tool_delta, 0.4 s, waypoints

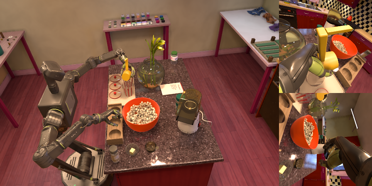R -216 1068 939, 71 70 -6, 32 -25 91, 42, tips 15 19 124, 24 75 125, 6 76 125, -10 40 66, -21 39 59. L -186 1111 1489, -24 58 -78, -97 -7 24, 68, tips 16 -7 125, 21 -89 126, 4 -90 126, -13 -91 121, -28 -85 109. Base. Camera 2267, -5 66 75, 100 7 0

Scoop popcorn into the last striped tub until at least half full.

R500500500500500500501t500499500i500500500r500500500l500500500 L558460572498484499485t501469496i500517500m500510499r501504500l500500500 B500500500
